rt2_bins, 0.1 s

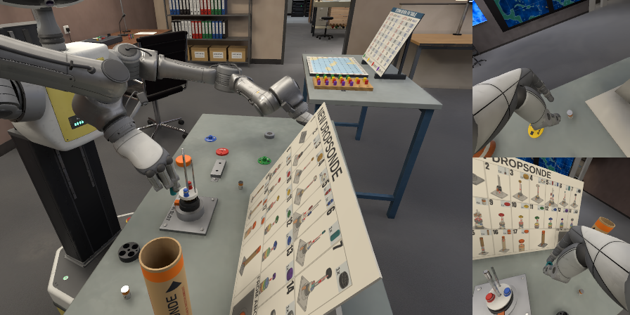R 576 -175 185, 14 26 -96, 93 -36 4, 0, tips 17 38 134, 17 61 135, 7 48 68, -11 46 60. L 825 225 97, 11 -29 -95, -96 -27 -2, 17, tips 15 -28 134, 17 -74 135, 7 -47 80, -11 -43 71. Base. Camera 933 -574 566, -37 77 -52, 90 43 -1

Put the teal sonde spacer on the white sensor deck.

0 123 143 142 128 128 129 255 128 128 128 128 128 128 128 128 128 128 128 128 128 128 128 128 128 128 214 128 128 128 128 128 128 128 128 128 128 128 128 128 128 128
